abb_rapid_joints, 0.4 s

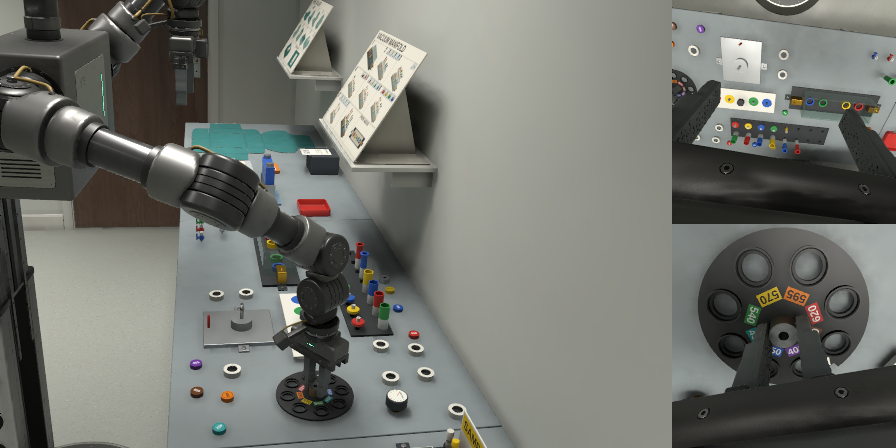R joints 81 24 -126 61 -51 10 90, 599 -313 25, 0 0 -100, -69 72 0, 23. L joints 138 12 -85 125 -69 46 -146, 313 52 503, 0 0 -100, 0 100 0, 110. Torso joints 884. Base. Camera 496 -1355 808, 10 92 -39, 99 -8 7
T_ROB_R: MoveAbsJ [81.1,23.5,-125.5,61.2,-51.4,10.3,89.9], vmax, fine, tool0;
T_ROB_R: g_MoveTo 23.2;
T_ROB_L: MoveAbsJ [138.1,11.9,-85.4,124.9,-69.3,45.6,-146.2], vmax, fine, tool0;
T_ROB_L: g_MoveTo 110.0;
Set_torso [884.2];
Set_base [0.0,0.0,0.0];

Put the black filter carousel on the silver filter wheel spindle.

T_ROB_R: MoveAbsJ [87.5,25.9,-126.4,70.0,-53.5,9.9,79.9], vmax, fine, tool0;
T_ROB_R: g_MoveTo 15.1;
T_ROB_L: MoveAbsJ [138.1,12.0,-85.4,124.9,-69.3,45.7,-146.2], vmax, fine, tool0;
